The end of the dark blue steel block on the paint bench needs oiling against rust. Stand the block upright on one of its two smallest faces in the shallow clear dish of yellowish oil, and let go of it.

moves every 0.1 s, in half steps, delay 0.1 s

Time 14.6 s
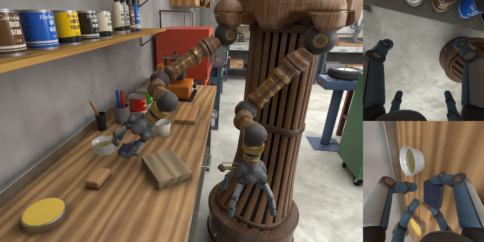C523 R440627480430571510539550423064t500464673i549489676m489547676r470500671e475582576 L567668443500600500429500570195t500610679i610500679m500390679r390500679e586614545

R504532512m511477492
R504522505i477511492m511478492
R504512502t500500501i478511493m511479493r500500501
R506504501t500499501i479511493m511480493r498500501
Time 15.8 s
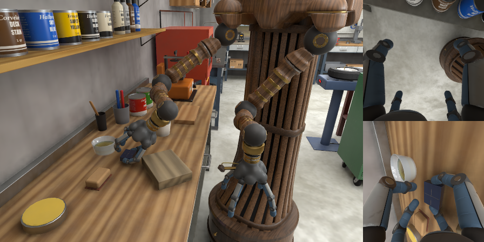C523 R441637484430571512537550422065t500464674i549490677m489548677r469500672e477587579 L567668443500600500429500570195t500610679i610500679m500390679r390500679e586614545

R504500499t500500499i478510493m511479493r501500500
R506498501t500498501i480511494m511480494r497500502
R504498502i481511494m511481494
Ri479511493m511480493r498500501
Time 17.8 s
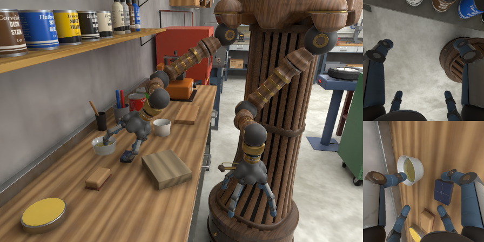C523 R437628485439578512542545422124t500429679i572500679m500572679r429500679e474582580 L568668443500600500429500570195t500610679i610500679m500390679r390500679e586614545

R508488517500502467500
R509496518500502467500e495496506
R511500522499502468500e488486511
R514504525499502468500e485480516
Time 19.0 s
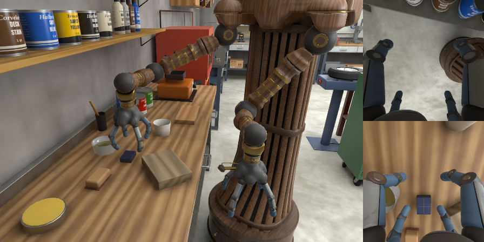C523 R446632498501599512558510419123t500429679i571500679m500572679r429500679e466574591 L567668443500600500429500570195t500610679i610500679m500390679r390500679e586614545

hold
hold
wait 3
R502498499
R500498497
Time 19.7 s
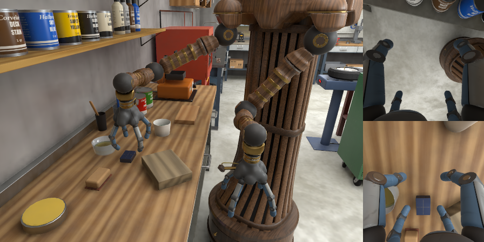C523 R446633499502599512558508419123t500429679i571500679m500572679r429500679e466573592 L567668443500600500429500570195t500610679i610500679m500390679r390500679e586614545

hold
hold
R503504500t500501500i499500500m500499500r501500500e498494494
R501512502t500507500i493500500m500493500r507500500e495488496
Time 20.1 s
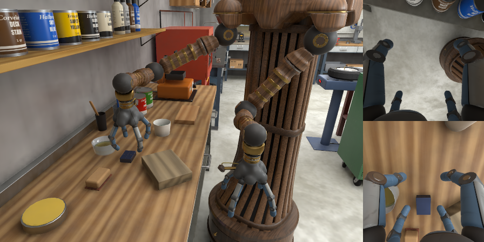C523 R446633498502599512558508419123t500429679i571500679m500572679r429500679e466573592 L567668443500600500429500570195t500610679i610500679m500390679r390500679e586614545

R501518502t500512500i488500500m500488500r511500500e494488499
R501520502500498500500t500506499i492500499m500492499r508500499e498494497
R503520500t500501500i499500500m500499500r501500500e501500494
R503516500t500502500i497500500m500497500r503500500
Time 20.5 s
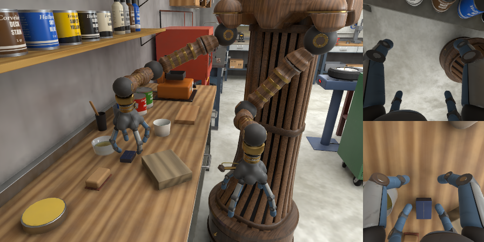C523 R446638498502599512559509420105t500438678i562500679m500562678r438500678e465571592 L567668443500600500429500570195t500610679i610500679m500390679r390500679e586614545

R503512500t500509499i487500498m500487498r512500498
R503508500t500501500i498500500m500498500r502500500
R504504499t500504499i494500499m500494499r506500499
Rt500498501i505500501m500504501r496500501
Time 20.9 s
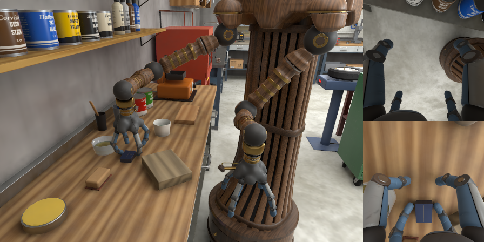C523 R446640498502599512559509420095t500442678i556500678m500556678r444500678e465572592 L567668443500600500429500570195t500610679i610500679m500390679r390500679e586614545

R503498500m500503501
hold
Rt500499500
hold
Rt500503500i497500500m500498500r502500500
R502498496t500509500i491500500m500492500r508500500
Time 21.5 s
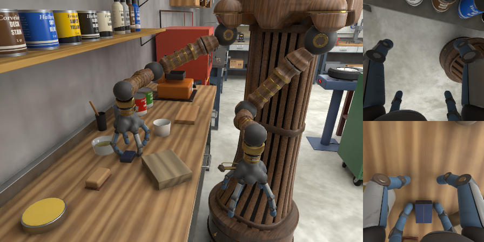C523 R446640498502599512559509420098t500441679i559500679m500558679r441500679e465572592 L567668443500600500429500570195t500610679i610500679m500390679r390500679e586614545

R502500493t500512500i488500500m500488500r511500500
R501500492t500512500i488500500m500488500r511500500
R501498492t500512500i488500500m500488500r511500500
R501498492t500512500i488500500m500497500r511500500
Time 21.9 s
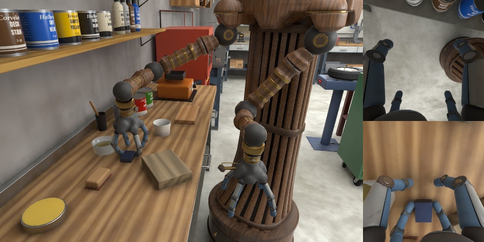C523 R446641497502599512559509420076t500453679i548500679m500548679r451500679e466572591 L567668443500600500429500570195t500610679i610500679m500390679r390500679e586614545

R501500494t500501499i498500499m499497499r502501499
R502500493t500504497i491500496m498488496r511501496
R503500490t500511494i482500491m497476491r521502491
R501498492t500518492i474500487m497469486r529502487
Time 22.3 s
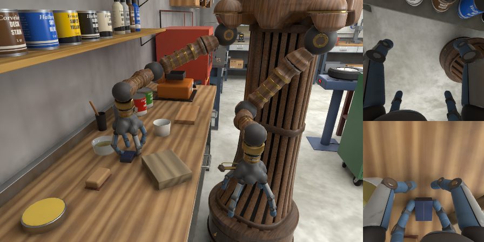C523 R445641495502599512559509420063t500461678i539500678m503544678r456498678e466572589 L567668443500600500429500570195t500610679i610500679m500390679r390500679e586614545

R501496492t500512494i482500491
R502496493i492500496m492477488
R502496493t500499500i500500501m489480491r520511491
R502490496t500499500m488481491
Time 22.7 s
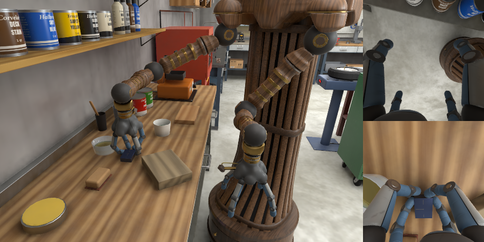C523 R445641493502599512559509420036t500478670i515500666m512533674r466489674e466572587 L567668443500600500429500570195t500610679i610500679m500390679r390500679e586614545

R502484499t500499501 L503500500
R503478500
R503470500
R503464500t500501500
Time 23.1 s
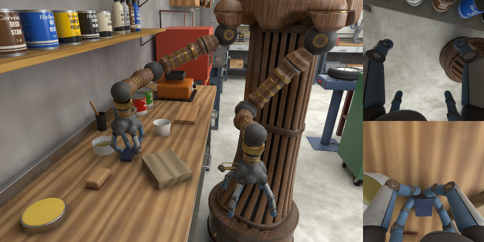C523 R445639493502599512559509420037t500476671i516500668m512533674r466488674e466571586 L567668443500600500429500570195t500610679i610500679m500390679r390500679e586614545

R503460500
R503462500
R503466500e492478496
R504470499e490474497
